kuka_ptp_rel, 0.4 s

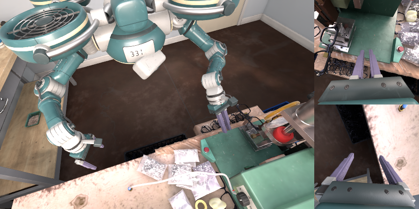R joints 62 51 -62 78 -107 90 -43, 394 -300 53, 2 3 -100, 92 -40 1, 80. L joints 35 44 -42 105 24 -80 -121, 456 262 55, 59 16 -79, 30 -95 3, 14. Torso joints 497. Camera 656 -42 657, -58 8 -81, 28 95 -11

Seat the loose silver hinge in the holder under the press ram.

R: PTP_REL {A1 0.00, A2 -0.04, A3 0.00, A4 0.01, A5 0.00, A6 0.01, A7 0.05}
L: PTP_REL {A1 3.83, A2 -5.07, A3 -3.56, A4 -8.82, A5 -7.24, A6 8.83, A7 -3.19}
